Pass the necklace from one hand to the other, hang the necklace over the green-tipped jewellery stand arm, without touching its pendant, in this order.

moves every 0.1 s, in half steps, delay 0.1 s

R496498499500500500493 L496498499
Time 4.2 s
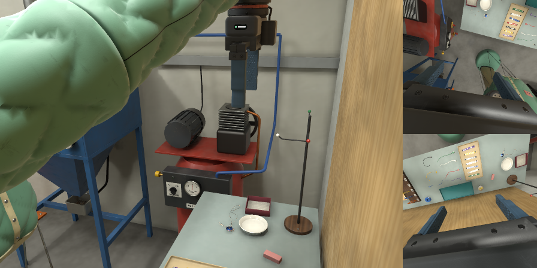C522 R518534379500600500530500595110e447522283 L469514492500600500470500405110e380498573

R496508507500502500500e504496511 L496496499
R497524520500508500486e501484515
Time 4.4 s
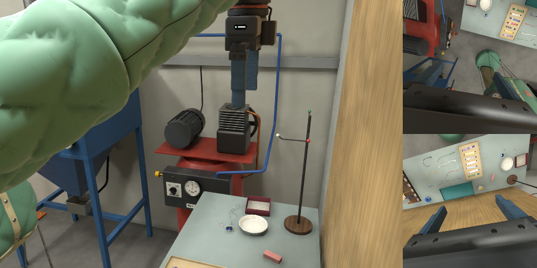C522 R518534379500600500531500595103e447522283 L469514492500600500470500405110e380498573

R497546538500514500500e499470522
R497566555500518500493e505474532
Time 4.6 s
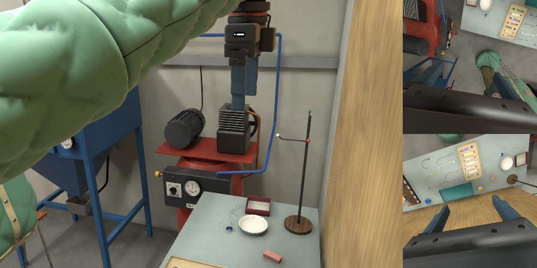C522 R518538382500600500534500594095e446521284 L469514492500600500470500405110e380498573

R498578563500520498500e519502540
R498580563500522498493e529526542
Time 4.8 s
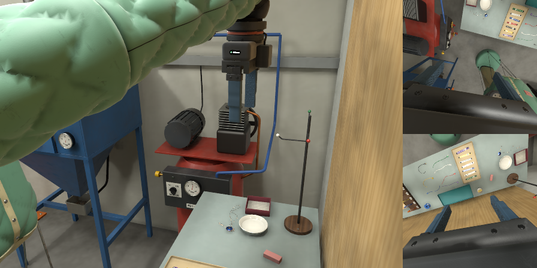C522 R518546388500600499541501591088e446517286 L469514493500600500470500405110e380498574

R499584564502522500500e535536545
R499582564502522500492
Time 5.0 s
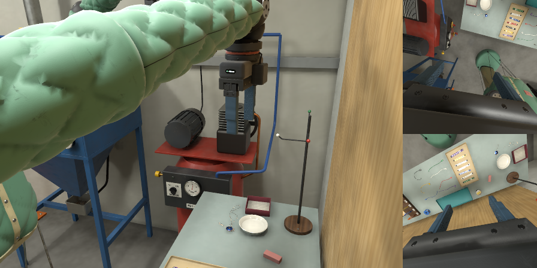C522 R518555395500600499548501588081e448519290 L469514493500600500470500405110e380498573

R497584565500522498500
R495582567500522498493
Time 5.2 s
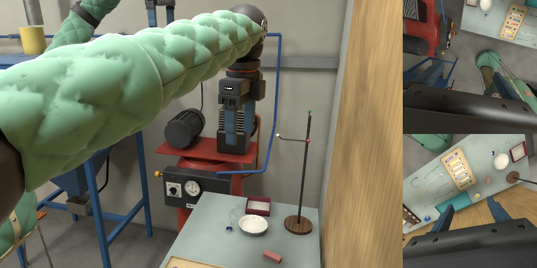C522 R518564402500600500555500584074e451522293 L469514492500600500470500405110e380498573

R497580567500522500500
R499580564500522500493
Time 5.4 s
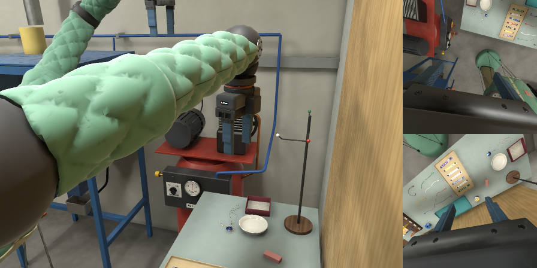C522 R518573409500600500561500579067e454525298 L469514493500600500470500405110e380498573

R499582566500524498500
R497582565502524499492
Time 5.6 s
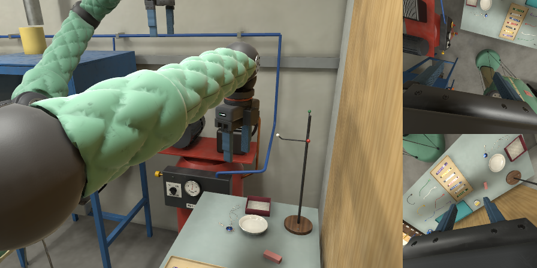C522 R518582416500600499568501573060e457529304 L469514493500600500470500405110e380498573

R498580563502522499500
R498582563500522500493e525538570
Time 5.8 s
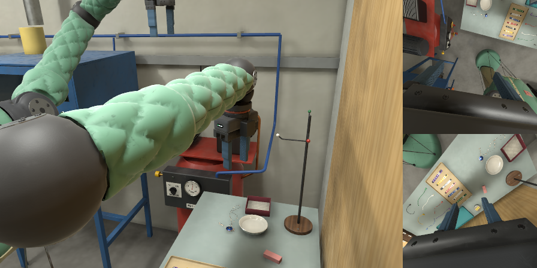C522 R518591423500600500574500567052e460533309 L469514493500600500470500405110e380498573

R499580566500522500500
R499580567500522498493
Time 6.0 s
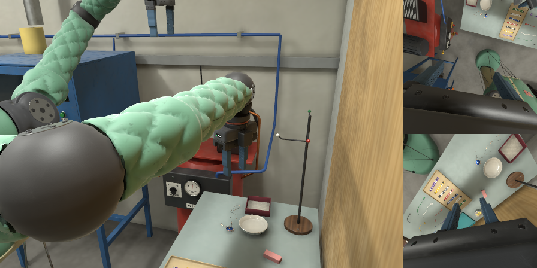C522 R519600430500600500579501561045e462536315 L469514492500600500470500405110e380497573

R497582565500522498500
R498580561500522498492
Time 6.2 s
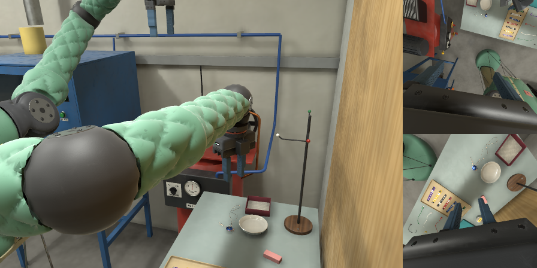C522 R519609438500600499584500554038e464540322 L469514493500600500470500405110e380498573

R499582564502522499500
R499580566502522500493
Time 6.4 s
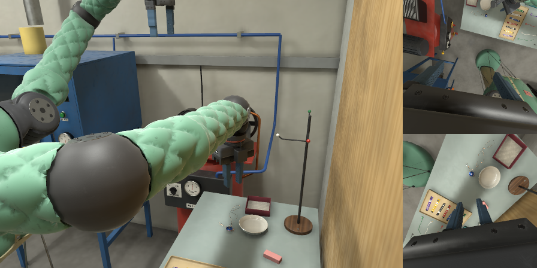C522 R519618444500600500588500547030e466545328 L469514493500600500470500405110e380497573

R497582567500522500500
R497582567500522498493
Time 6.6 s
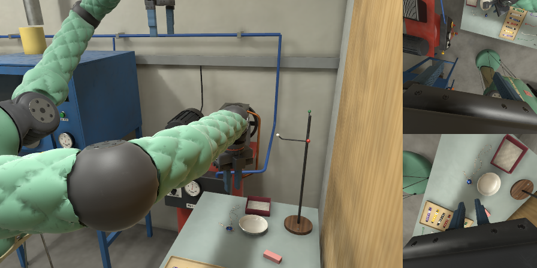C522 R519627451499600500592501540023e467550335 L469514492500600500470500405110e380497573

R499580566500522498500
R499582566500522498500
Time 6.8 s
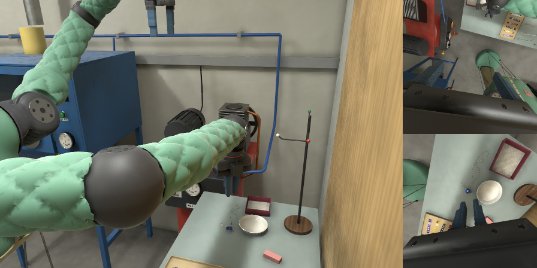C522 R519636458500600500595500532016e468555342 L469514493500600500470500405110e380497573

R497572555500520498500
R499552541500514498500
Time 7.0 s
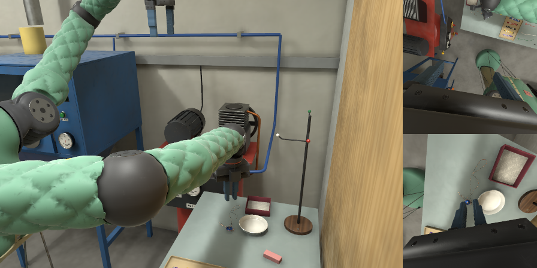C522 R519645466500600500597500525016e468561351 L469514493500600500470500405110e380497573

R498528524500508498500
hold
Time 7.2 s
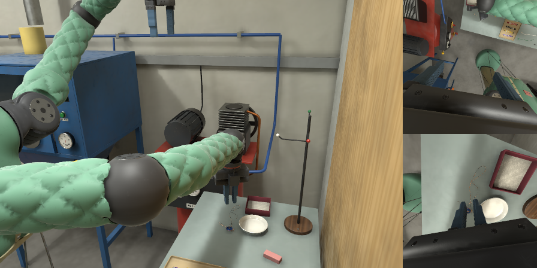C522 R519650469500600499598500520016e467565356 L469514493500600500470500405110e380497573

hold
hold
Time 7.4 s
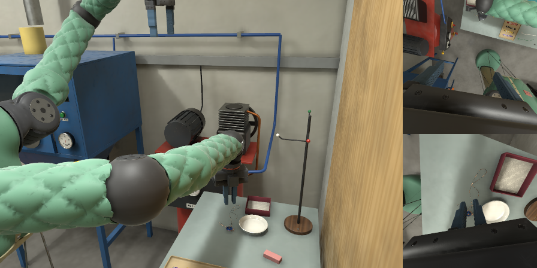C522 R519651470500600500598500520016e467566358 L469514493500600500470500405110e380497573

hold
hold
hold
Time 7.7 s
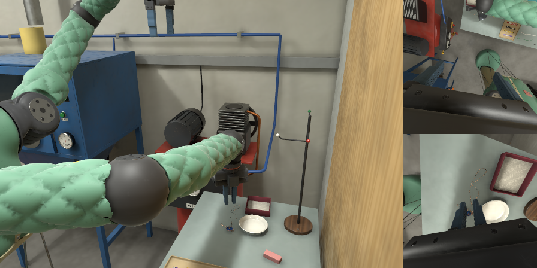C522 R519650470500600500598500520016e467566357 L469514492500600500470500405110e380497573

R497494497
hold
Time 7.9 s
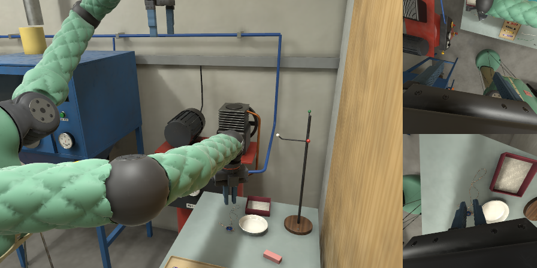C522 R519651470500600500598500520016e467566357 L469514493500600500470500405110e380497573

hold
hold
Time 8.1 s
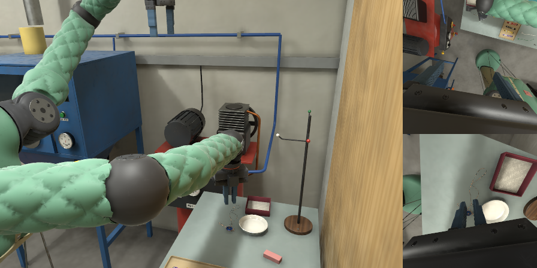C522 R519650470500600500598500520016e467565357 L469514493500600500470500405110e380497573

hold
R498510500
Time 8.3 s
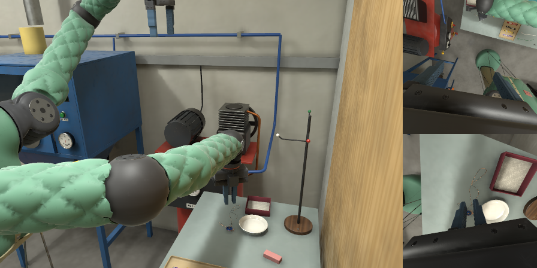C522 R519650470500600500598500520016e467565357 L469514492500600500470500405110e380497573

R498526500
R498544500
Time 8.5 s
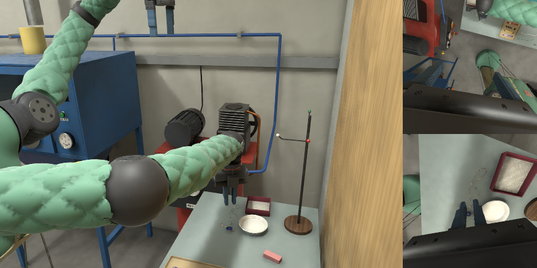C522 R519652470500600500598500520016e467566357 L469514493500600500470500405110e380497573

R499552498
R498550500
